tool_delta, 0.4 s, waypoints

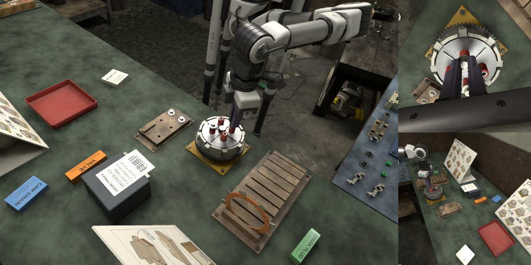R 129 490 493, 0 100 0, 22 0 -97, 11. Base. Camera 610, 5 74 67, 100 -7 0

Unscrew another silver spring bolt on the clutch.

R500500500500500500515 B500500500
